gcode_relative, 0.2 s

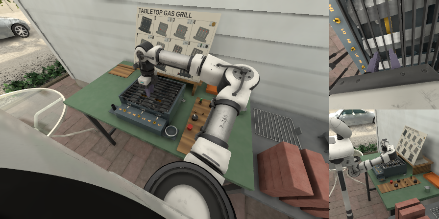R 646 303 1006, 1 1 -100, 100 -1 1, 28. Base. Head 24 50. Camera 240 32 1426, 59 26 -77, 41 -91 0

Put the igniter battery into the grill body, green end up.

G91 G1 X24.1 Y-36.1 Z10.8 A0.0 B-0.1 C-1.0 S27.9
